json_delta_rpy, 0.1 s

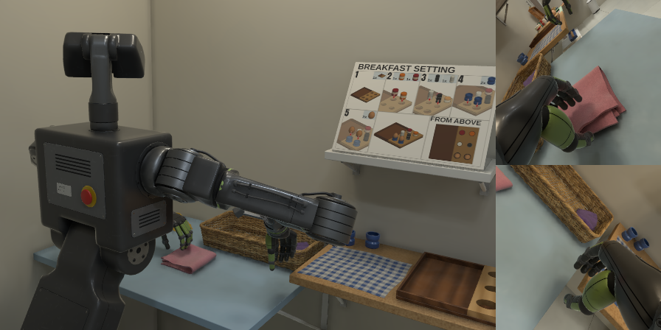R 421 -233 123, 1 1 -100, 96 28 1, 45, tips 15 16 125, 21 77 125, 4 77 125, -12 77 121, -27 79 109. L 468 192 48, 1 -21 -98, -6 98 -21, 54, tips 15 -12 124, 21 -81 125, 4 -82 126, -13 -82 121, -28 -84 110. Base. Camera -708 -872 707, 81 53 -23, 55 -83 2

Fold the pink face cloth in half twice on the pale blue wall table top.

{"left": {"position": {"x": 0.1, "y": 0.1, "z": -1.2}}}
